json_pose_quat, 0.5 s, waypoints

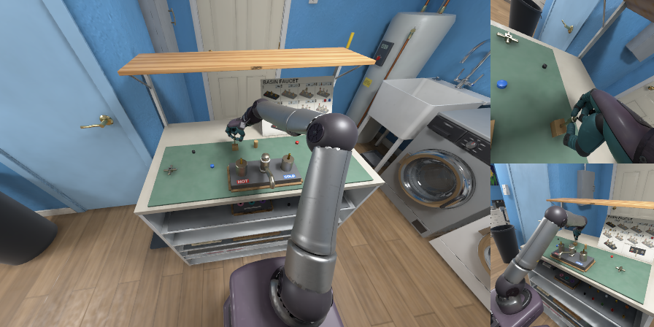R 686 110 71, 6 7 -100, 63 77 10, 5, tips 17 31 106, 18 59 108, 6 43 74, -10 40 66, -21 39 60. Base. Head -7 46. Camera 23 143 579, 69 -9 -72, -13 -99 0
{"arm": {"position": [0.686, 0.110, 0.071], "rotation": [0.016, 0.338, 0.940, 0.045], "gripper": 0.005, "thumb": [0.017, 0.031, 0.106], "index": [0.018, 0.059, 0.108], "middle": [0.006, 0.043, 0.074], "ring": [-0.010, 0.040, 0.066], "little": [-0.021, 0.039, 0.060]}, "base": [0.000, 0.000, 0.000], "head": [-0.130, 0.800]}

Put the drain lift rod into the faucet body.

{"arm": {"position": [0.686, 0.109, 0.071], "gripper": 0.000, "thumb": [0.017, 0.036, 0.105], "index": [0.019, 0.052, 0.106], "middle": [0.006, 0.043, 0.071], "ring": [-0.010, 0.040, 0.063], "little": [-0.021, 0.039, 0.057]}}
